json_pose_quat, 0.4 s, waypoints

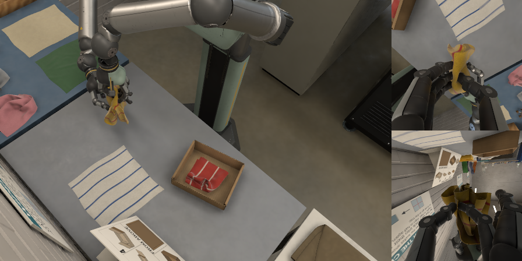R 516 -117 191, 37 93 1, -93 37 0, 0, tips 0 -8 146, 23 80 144, 0 8 147, -23 87 142. L 506 -75 287, 0 0 -100, 70 -71 0, 0, tips 0 8 143, 23 -13 147, 0 -10 148, -23 -13 147. Base. Camera 903 499 1202, -44 -26 -86, -62 78 8
{"right": {"position": [0.516, -0.117, 0.191], "rotation": [0.588, -0.395, 0.584, 0.397], "gripper": 0.000, "thumb": [0.000, -0.008, 0.146], "index": [0.023, 0.080, 0.144], "middle": [0.000, 0.008, 0.147], "ring": [-0.023, 0.087, 0.142]}, "left": {"position": [0.506, -0.075, 0.287], "rotation": [0.001, -0.925, -0.379, -0.002], "gripper": 0.000, "thumb": [0.000, 0.008, 0.143], "index": [0.023, -0.013, 0.147], "middle": [0.000, -0.010, 0.148], "ring": [-0.023, -0.013, 0.147]}, "base": [0.000, 0.000, 0.000]}

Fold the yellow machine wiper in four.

{"right": {"position": [0.516, -0.130, 0.192], "thumb": [0.000, 0.011, 0.136], "index": [0.023, 0.078, 0.145], "middle": [0.000, -0.019, 0.133], "ring": [-0.023, 0.089, 0.140]}, "left": {"rotation": [0.000, -0.925, -0.380, -0.003], "thumb": [0.000, -0.002, 0.138], "middle": [0.000, 0.005, 0.142], "ring": [-0.023, -0.012, 0.147]}}
